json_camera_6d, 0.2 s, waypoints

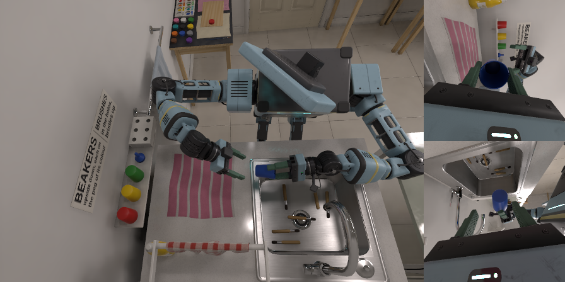R 109 94 869, 81 41 41, 12 -81 57, 75. L 222 118 893, -97 18 16, -24 -65 -72, 54. Base. Camera 1975, -11 -44 -89
{"right": {"position": [0.109, 0.094, 0.869], "rotation": [-0.569, 0.415, 0.710, 0.120, -0.812, 0.571], "gripper": 0.075}, "left": {"position": [0.222, 0.118, 0.893], "rotation": [0.024, 0.735, -0.678, -0.243, -0.653, -0.717], "gripper": 0.054}, "base": [0.000, 0.000, 0.000]}

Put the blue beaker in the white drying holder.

{"right": {"position": [0.109, 0.093, 0.869], "rotation": [-0.569, 0.417, 0.709, 0.120, -0.811, 0.573], "gripper": 0.075}, "left": {"position": [0.215, 0.117, 0.884], "rotation": [0.115, 0.770, -0.628, -0.196, -0.602, -0.774], "gripper": 0.052}, "base": [0.000, 0.000, 0.000]}
